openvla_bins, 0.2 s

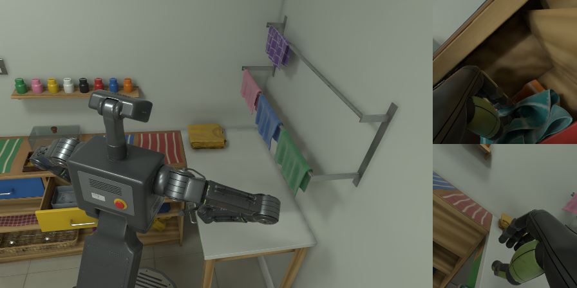R -116 236 1514, -24 24 94, -15 -97 21, 30, tips 15 25 124, 21 69 125, 4 69 125, -12 70 122, -28 71 109. L -629 244 1805, -14 52 84, 10 85 -51, 1, tips 12 -29 124, 23 -43 123, 5 -47 125, -12 -47 122, -27 -56 108. Base. Camera 1383, 10 -79 -60

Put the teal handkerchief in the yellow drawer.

128 128 128 128 128 128 79 128 128 128 128 128 128 128 128 128 128 128 128 128 128 128 127 127 132 131 128 129 0 128 128 128 128 128 128 128 128 128 128 128 128 128 128 128 128 128 128
